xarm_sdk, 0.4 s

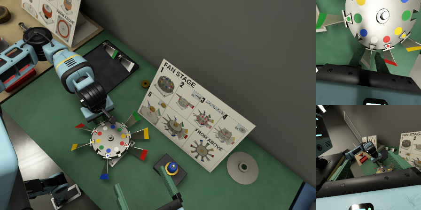R 418 -197 1266, 6 100 -7, 95 -8 -31, 110. L 415 135 947, 0 1 -100, -100 -7 0, 40. Base. Camera 369 -263 1828, 29 35 -89, 86 -50 9
right.set_servo_cartesian([417.7, -197.0, 1266.1, -102.3, -71.3, 8.0])
right.set_gripper_position(850)
left.set_servo_cartesian([415.5, 135.3, 946.9, 179.9, 0.4, -86.3])
left.set_gripper_position(312)
base.move(0.0, 0.0, 0.0)

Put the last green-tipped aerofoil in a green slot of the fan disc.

right.set_servo_cartesian([417.4, -196.6, 1266.1, -102.4, -71.3, 8.1])
left.set_servo_cartesian([450.1, 205.9, 968.2, 180.0, 0.3, -59.5])
base.move(-0.1, -0.1, 0.0)
